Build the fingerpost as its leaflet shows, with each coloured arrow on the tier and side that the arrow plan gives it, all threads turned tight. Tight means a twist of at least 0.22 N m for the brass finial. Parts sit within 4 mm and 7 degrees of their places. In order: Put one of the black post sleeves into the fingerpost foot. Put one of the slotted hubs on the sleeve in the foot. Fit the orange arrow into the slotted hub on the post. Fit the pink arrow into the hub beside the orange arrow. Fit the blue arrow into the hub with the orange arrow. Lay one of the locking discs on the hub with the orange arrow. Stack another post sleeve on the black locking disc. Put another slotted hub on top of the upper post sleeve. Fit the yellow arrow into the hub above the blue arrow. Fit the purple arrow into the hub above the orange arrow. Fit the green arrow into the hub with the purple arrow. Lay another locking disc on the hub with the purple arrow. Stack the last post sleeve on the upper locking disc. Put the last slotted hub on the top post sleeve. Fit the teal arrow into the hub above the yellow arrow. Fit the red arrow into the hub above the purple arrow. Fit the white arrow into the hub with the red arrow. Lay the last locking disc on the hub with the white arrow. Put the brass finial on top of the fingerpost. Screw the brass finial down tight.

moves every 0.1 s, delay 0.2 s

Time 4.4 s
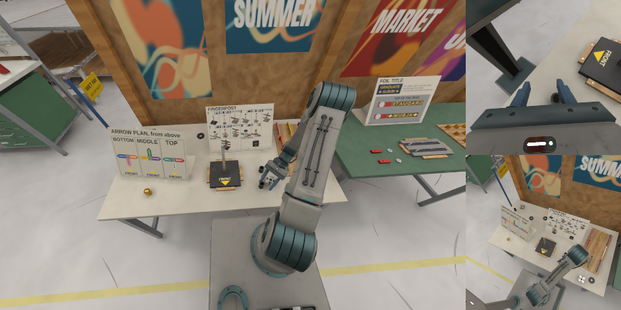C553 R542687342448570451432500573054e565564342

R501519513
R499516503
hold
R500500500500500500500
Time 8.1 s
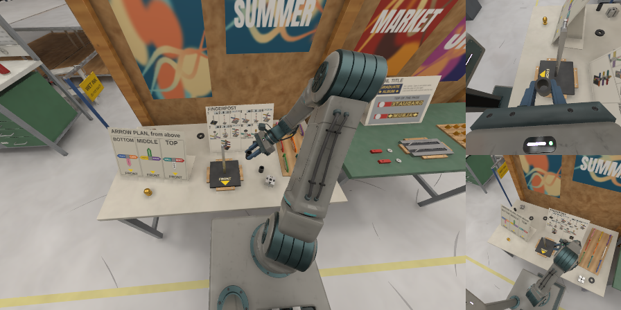C553 R517653364430570483477500597028e552539321

R469473510
R480486505500502500500
R492495502
hold
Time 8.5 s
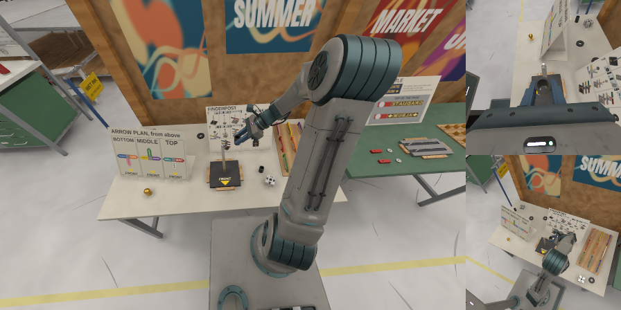C553 R501633372428570494493500600028e544531312

hold
hold
hold
hold
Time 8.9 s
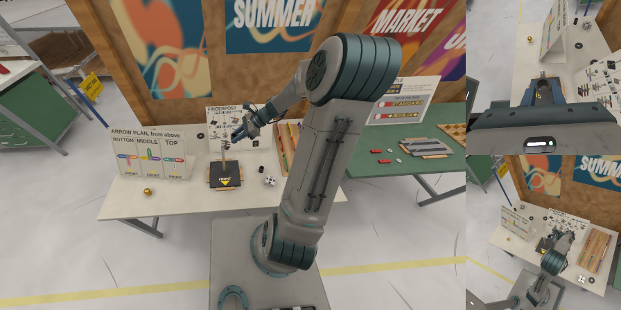C553 R499632372428570495494500600028e543531311

hold
hold
R484500498
R469502496
R466506495
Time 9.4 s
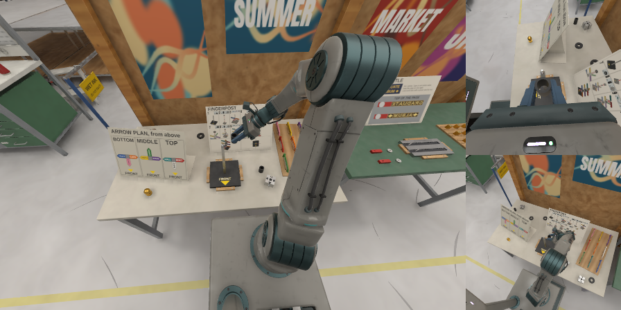C553 R499632372428570495494500600028e543531311

R474511497
R487515499
R495518499
R500521499
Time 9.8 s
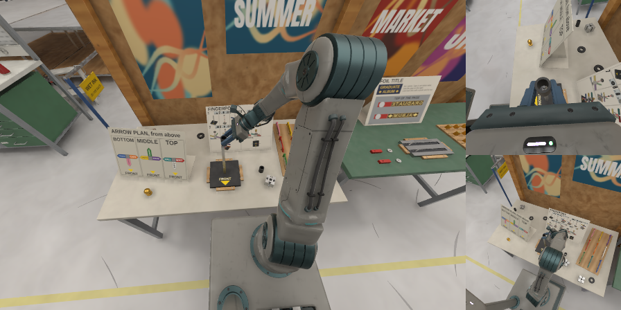C553 R486635371428570495493500600028e540531313

R501525500
R502535500
R502544499
R502550499
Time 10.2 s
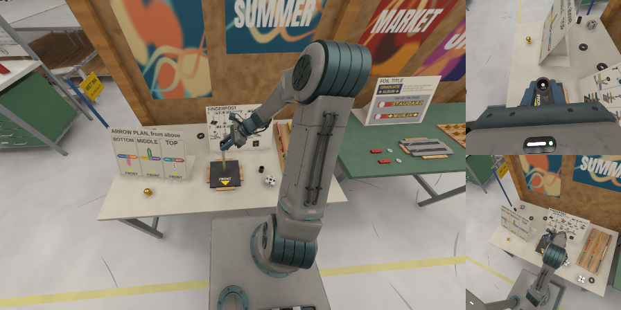C553 R486645371428569495494500600028e541535319

R502551499
R502551499
R502551499
R502551499
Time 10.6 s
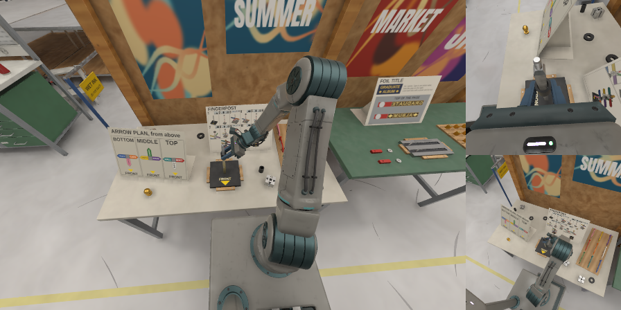C553 R486665371428569495494500600028e544546332

R502551498
R502550498
R502548498
R502537498
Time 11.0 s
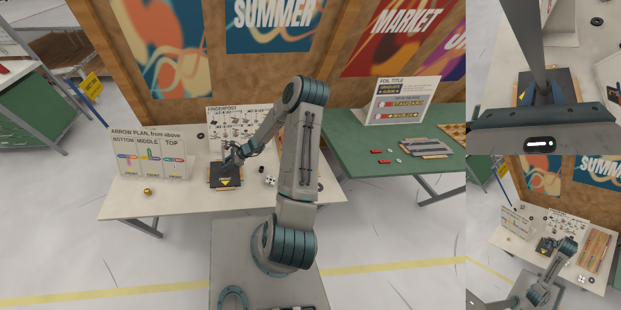C553 R486683371428569496494500600028e549563345

R502525498
R502512498
hold
hold
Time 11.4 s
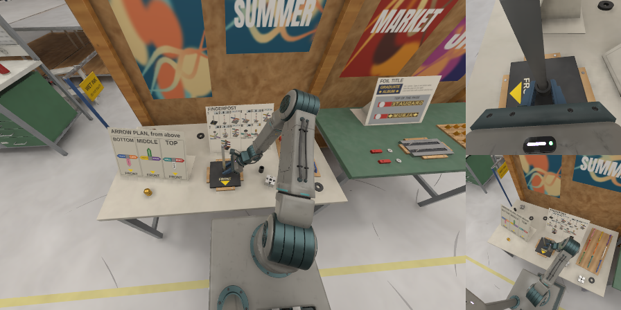C553 R486700371428569496494500600028e551577353

hold
R502500499500500500526
hold
R502500499
hold
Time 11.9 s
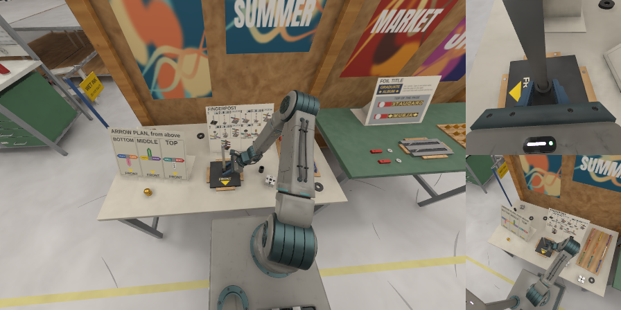C553 R486700371428569496494500600052e552578353

hold
hold
R516488501
R532477502500499500503
R545472501500493500500
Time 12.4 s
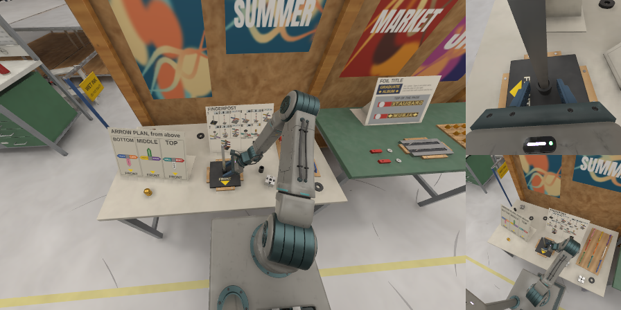C553 R486700370428569496494500600054e552578353

R550475498500485500504
R552481494500476500500
R552487489500469500505
R553492486499466500500
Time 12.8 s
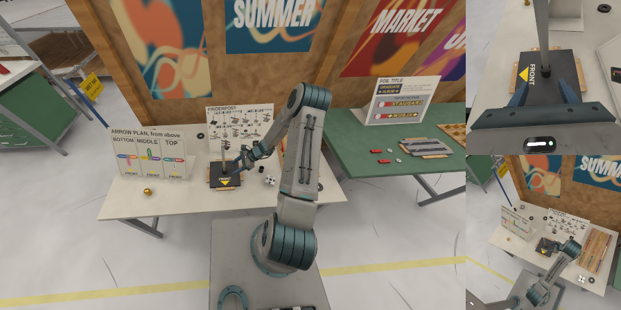C553 R503690371429569489484499599061e554568348

R553495486499465500505
R554497486499465500500
R555498486500465500504
R556500487500466500500
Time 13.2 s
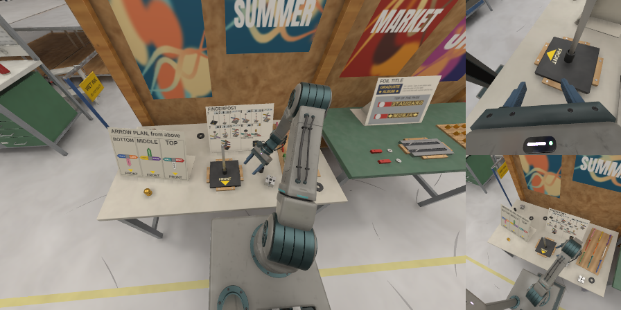C553 R525686365441569458442500581071e554568348

R555504488500468500500
R542516491499478500500
R526525495499490500500
R511520497
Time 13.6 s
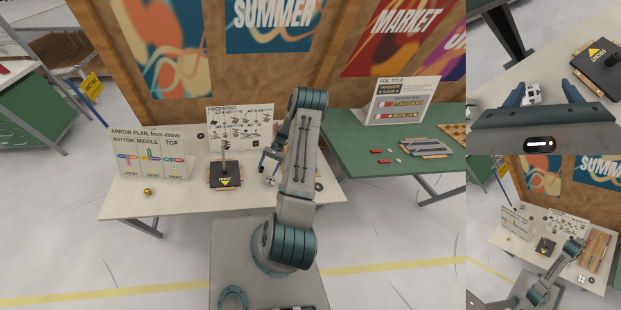C553 R548686360467570436411500546075e555572350

R503508499
R500501500501499500500
hold
R500500500
